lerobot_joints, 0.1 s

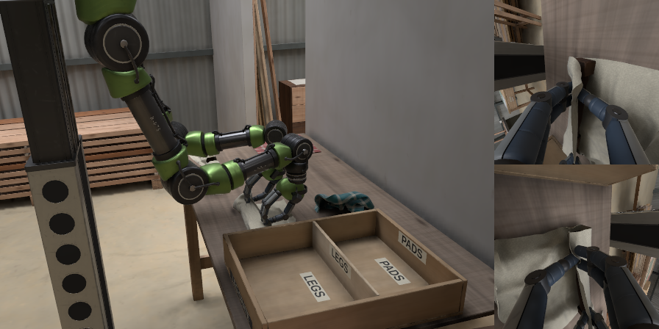R joints -13 13 87 0 -101 -165, 447 -114 52, -65 2 -76, -76 4 65, 0, tips 0 -6 145, 12 5 147, -12 5 147. L joints -21 15 84 0 -100 -161, 438 52 51, -66 2 -75, 75 -2 -66, 0, tips 0 7 146, 12 -3 148, -12 -5 148. Torso joints 709. Base. Camera 96 -1283 685, 23 91 -35, 96 -26 -4
{"right_j1.pos": -12.9, "right_j2.pos": 13.4, "right_j3.pos": 86.8, "right_j4.pos": -0.1, "right_j5.pos": -100.8, "right_j6.pos": -164.7, "right_grip.pos": 0, "right_thumb_x.pos": 0.0, "right_thumb_y.pos": -5.6, "right_thumb_z.pos": 145.1, "right_index_x.pos": 11.5, "right_index_y.pos": 5.3, "right_index_z.pos": 146.5, "right_middle_x.pos": -11.5, "right_middle_y.pos": 5.3, "right_middle_z.pos": 147.0, "left_j1.pos": -20.9, "left_j2.pos": 15.5, "left_j3.pos": 83.7, "left_j4.pos": 0.2, "left_j5.pos": -100.1, "left_j6.pos": -160.6, "left_grip.pos": 0, "left_thumb_x.pos": 0.0, "left_thumb_y.pos": 6.8, "left_thumb_z.pos": 146.5, "left_index_x.pos": 11.5, "left_index_y.pos": -3.4, "left_index_z.pos": 148.1, "left_middle_x.pos": -11.5, "left_middle_y.pos": -5.1, "left_middle_z.pos": 147.8, "t1.pos": 709.2, "forward.pos": 0.0, "left.pos": 0.0, "turn_left.pos": 0.0}

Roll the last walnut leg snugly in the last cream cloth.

{"right_j1.pos": -12.7, "right_j2.pos": 13.5, "right_j3.pos": 86.6, "right_j4.pos": -0.2, "right_j5.pos": -100.8, "right_j6.pos": -164.8, "right_grip.pos": 0, "right_thumb_x.pos": 0.0, "right_thumb_y.pos": 0.4, "right_thumb_z.pos": 142.7, "right_index_x.pos": 11.5, "right_index_y.pos": 1.0, "right_index_z.pos": 144.4, "right_middle_x.pos": -11.5, "right_middle_y.pos": -1.6, "right_middle_z.pos": 144.1, "left_j1.pos": -20.8, "left_j2.pos": 15.7, "left_j3.pos": 83.3, "left_j4.pos": 0.0, "left_j5.pos": -100.1, "left_j6.pos": -160.6, "left_grip.pos": 0, "left_thumb_x.pos": 0.0, "left_thumb_y.pos": -2.8, "left_thumb_z.pos": 142.0, "left_index_x.pos": 11.5, "left_index_y.pos": 5.0, "left_index_z.pos": 144.4, "left_middle_x.pos": -11.5, "left_middle_y.pos": 3.1, "left_middle_z.pos": 144.2, "t1.pos": 709.2, "forward.pos": 0.0, "left.pos": 0.0, "turn_left.pos": 0.0}
